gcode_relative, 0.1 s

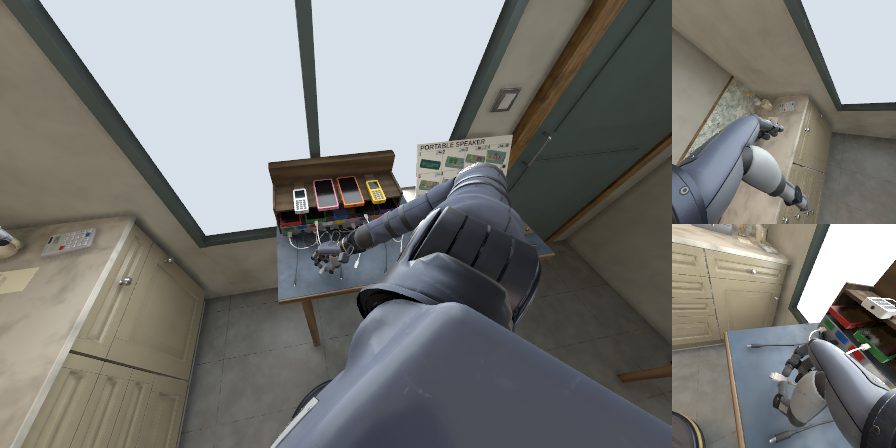R 376 -350 38, 0 34 -94, 99 11 3, 1, tips 18 35 105, 19 57 108, 7 45 63, -10 43 55, -22 42 50. L 608 60 520, 0 0 -100, -100 0 0, 96, tips 15 12 123, 21 -106 124, 4 -106 125, -13 -107 122, -28 -104 102. Base. Head -53 50. Camera 98 -62 756, 39 -51 -76, -79 -61 0

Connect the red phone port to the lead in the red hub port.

T1 G91 G1 X2.1 Y-0.7 Z2.0 A0.0 B0.1 C-3.5 S0.5
